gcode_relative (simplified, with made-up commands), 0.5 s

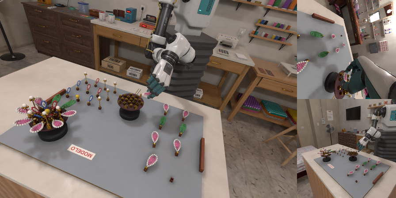R 403 -392 127, -16 -49 -86, 96 -29 -1, 12, tips 15 27 124, 15 65 125, 6 44 71, -10 41 63, -21 40 56. Base. Camera 852 -617 475, -71 36 -60, 33 93 16

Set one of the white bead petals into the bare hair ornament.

G91 G1 X1.0 Y0.1 Z-1.0 A-0.2 B-0.3 C0.0 S0.0
